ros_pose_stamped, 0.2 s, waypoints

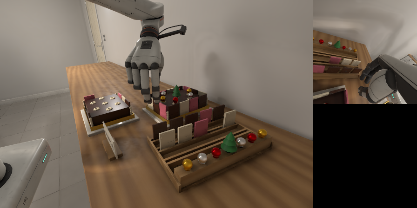R 580 63 932, -2 1 -100, -49 -87 0, 19, tips 21 47 176, 34 86 178, 9 87 178, -14 57 94, -30 56 85. Camera 438 -406 1121, 27 87 -41, 94 -33 -6
pose: {position: {x: 0.5798, y: 0.0635, z: 0.9323}, orientation: {x: -0.967, y: 0.255, z: 0.010, w: 0.001}}
gripper: {position: 0.0186}
thumb: {thumb_x: 0.0212, thumb_y: 0.0465, thumb_z: 0.1763}
index: {index_x: 0.0340, index_y: 0.0861, index_z: 0.1779}
middle: {middle_x: 0.0088, middle_y: 0.0867, middle_z: 0.1781}
ring: {ring_x: -0.0139, ring_y: 0.0570, ring_z: 0.0938}
little: {little_x: -0.0305, little_y: 0.0555, little_z: 0.0849}

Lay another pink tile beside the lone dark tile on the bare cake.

pose: {position: {x: 0.6258, y: 0.0430, z: 0.9301}, orientation: {x: -0.985, y: 0.174, z: 0.002, w: -0.001}}
thumb: {thumb_x: 0.0212, thumb_y: 0.0459, thumb_z: 0.1764}
index: {index_x: 0.0339, index_y: 0.0858, index_z: 0.1779}
middle: {middle_x: 0.0087, middle_y: 0.0860, middle_z: 0.1781}
ring: {ring_x: -0.0140, ring_y: 0.0571, ring_z: 0.0936}
little: {little_x: -0.0299, little_y: 0.0555, little_z: 0.0846}
